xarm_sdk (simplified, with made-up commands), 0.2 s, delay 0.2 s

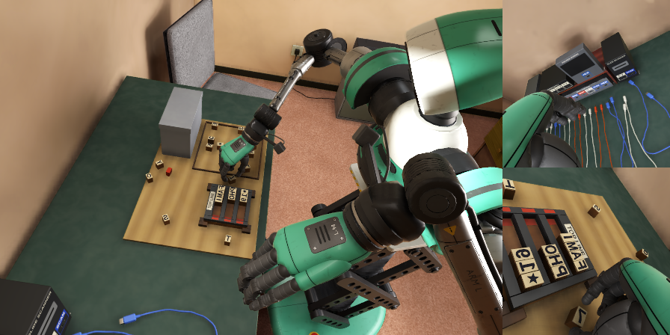R 401 -215 38, 0 0 -100, 94 34 0, 16, tips 15 26 124, 15 71 125, 6 43 74, -10 41 66, -21 39 60. L 438 301 449, 0 0 -100, -100 0 0, 96, tips 15 12 123, 21 -106 124, 4 -106 125, -13 -107 122, -28 -104 102. Base. Camera 583 499 902, -21 -64 -74, -98 18 12
right.set_servo_cartesian([400.8, -214.8, 37.7, 179.8, 0.0, 109.9])
right.set_gripper_position(141)
right.move_thumb(15.1, 25.9, 124.4)
right.move_index(15.4, 70.6, 125.0)
right.move_middle(6.0, 43.0, 73.6)
right.move_ring(-9.7, 40.6, 65.9)
right.move_little(-20.9, 39.1, 59.8)
left.set_servo_cartesian([437.7, 301.3, 449.5, 179.9, 0.0, -89.9])
left.set_gripper_position(850)
left.move_thumb(15.1, 12.0, 123.1)
left.move_index(21.1, -105.7, 124.2)
left.move_middle(4.0, -106.2, 125.3)
left.move_ring(-12.5, -106.9, 121.6)
left.move_little(-28.1, -104.4, 102.2)
base.move(0.0, 0.0, 0.0)

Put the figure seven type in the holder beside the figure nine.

right.set_servo_cartesian([401.1, -214.8, 33.8, 179.8, -0.1, 109.8])
right.set_gripper_position(72)
right.move_thumb(15.2, 32.4, 124.4)
right.move_index(15.4, 67.0, 125.0)
right.move_middle(5.8, 43.2, 73.0)
right.move_ring(-9.8, 40.6, 65.7)
right.move_little(-20.7, 39.1, 59.8)
left.set_servo_cartesian([437.6, 301.4, 449.5, 179.9, 0.0, -89.9])
base.move(0.2, 0.0, 0.0)
